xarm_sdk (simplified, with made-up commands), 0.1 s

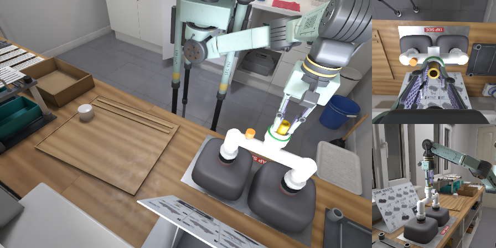R 671 327 317, 0 0 -100, 19 98 0, 23. Base. Camera 1087 167 659, -68 -15 -72, -29 95 7
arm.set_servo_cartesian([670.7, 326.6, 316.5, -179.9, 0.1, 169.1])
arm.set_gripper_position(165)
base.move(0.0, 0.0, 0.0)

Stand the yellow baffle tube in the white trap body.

arm.set_servo_cartesian([671.5, 326.1, 314.5, -179.9, 0.0, 169.1])
arm.set_gripper_position(258)
base.move(-0.1, -0.1, 0.0)
